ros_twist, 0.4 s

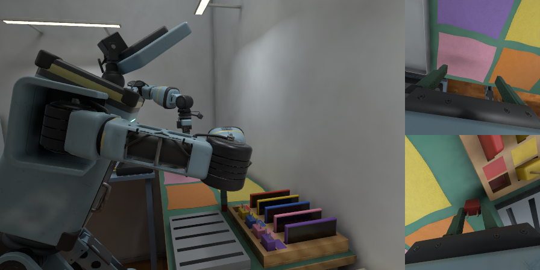R 460 -41 843, 0 1 -100, -25 -97 -1, 36. L 387 373 983, 0 0 -100, 0 -100 0, 110. Base. Camera 242 -774 1176, 20 97 -13, 98 -20 -3

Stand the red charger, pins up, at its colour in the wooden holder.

right_twist: {linear: {x: 0.000, y: 0.000, z: 0.012}, angular: {x: 0.00, y: 0.00, z: 0.00}}
right_gripper: {position: 0.030}
left_twist: {linear: {x: 0.000, y: 0.000, z: 0.000}, angular: {x: 0.00, y: 0.00, z: 0.00}}
left_gripper: {position: 0.110}
cmd_vel: {linear: {x: 0.000, y: 0.000}, angular: {z: 0.000}}
